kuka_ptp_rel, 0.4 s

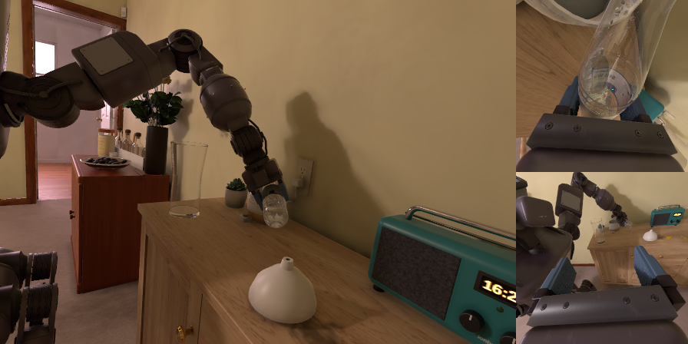R joints 70 41 12 134 -62 71 -6, 482 -117 404, -17 98 -7, 98 17 -1, 94. L joints 47 129 -65 105 78 -24 -18, 524 717 106, 35 40 -85, 59 61 53, 58. Torso joints 114. Camera 1037 247 297, -77 61 -17, 60 79 12

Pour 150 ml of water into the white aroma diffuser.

R: PTP_REL {A1 -0.04, A2 -0.03, A3 -0.02, A4 -0.06, A5 0.00, A6 0.03, A7 -0.07}
L: PTP_REL {A1 -0.83, A2 -0.94, A3 1.88, A4 -0.36, A5 -0.54, A6 -4.69, A7 -1.37}
L: GRIP(52.9)
